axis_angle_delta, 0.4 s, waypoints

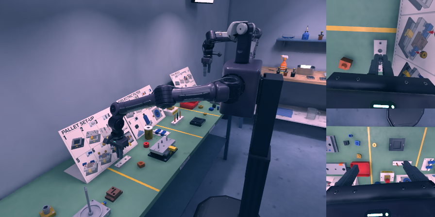R 334 -388 379, 0 0 -100, 0 100 0, 110. L 600 414 60, 1 0 -100, 99 -15 1, 8. Base. Camera -54 1191 766, 40 -83 -39, -90 -43 -2

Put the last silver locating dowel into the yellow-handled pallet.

right position: -0.1 0.0 0.0; rotation: 0.71 -0.70 -0.03 0.1
left position: -2.1 -5.3 6.2; rotation: -0.20 0.96 0.21 0.1; gripper: 0.0
base: 0.0 0.0 0.0
